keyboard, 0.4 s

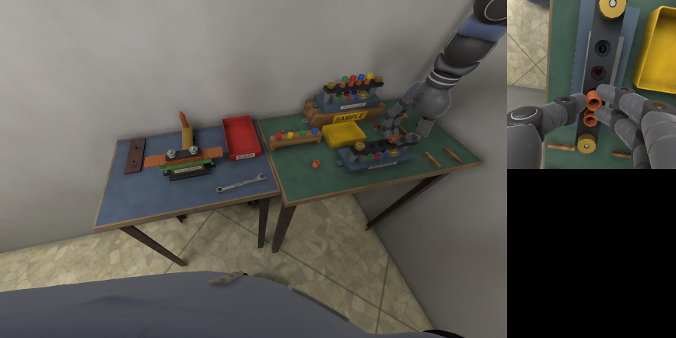R 463 436 456, 1 100 0, -31 0 95, 9, tips 0 -17 176, 15 15 177, -15 15 178. Base. Camera 555, 0 80 60, 100 1 0

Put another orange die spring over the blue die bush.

> a2 f1 i3 l4 x9
